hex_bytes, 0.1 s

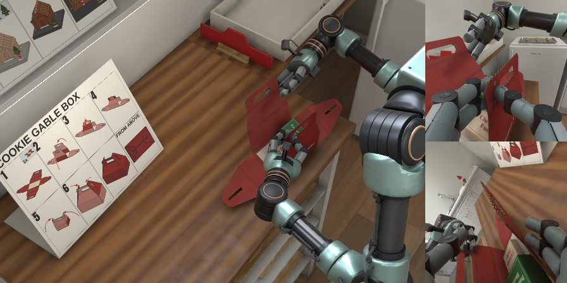R 172 1239 1216, -63 31 -71, -29 76 58, 70, tips 0 -44 146, 12 42 146, -12 44 147. L 197 1259 1078, 28 17 94, 95 11 -30, 0, tips 0 6 144, 12 -8 147, -12 -7 146. Base. Camera 2280, 0 76 65, 100 0 0

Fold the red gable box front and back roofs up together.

7B67BE7F680B80478C7518008008008008008008008008007F77B881E7F77CF7A0FFF800800800800800800800800800800800800
